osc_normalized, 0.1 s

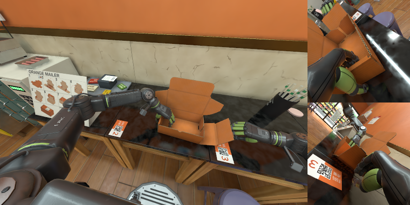R 447 -309 56, 23 58 -79, 6 80 60, 12, tips 15 34 124, 21 60 125, 4 60 125, -12 61 121, -28 63 109. L 471 42 16, 0 -2 -100, 8 100 -2, 56, tips 15 -11 125, 21 -84 125, 4 -81 125, -13 -82 122, -28 -85 109. Base. Camera 100 18 550, 70 17 -70, 23 -97 0

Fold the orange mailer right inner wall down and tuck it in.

[0.012, 0.088, 0.013, 0.037, 0.026, 0.021, 0.15, 0.000, -0.025, 0.000, 0.000, 0.025, 0.000, 0.000, 0.019, 0.000, 0.000, 0.000, 0.000, 0.000, 0.019, 0.000, 0.000, 0.000, 0.000, 0.000, 0.000, 0.000, -0.21, 0.000, 0.000, 0.000, 0.001, 0.006, 0.006, 0.000, 0.000, 0.000, 0.000, 0.000, 0.000, 0.000, 0.000, 0.000, 0.000, 0.000, 0.000]
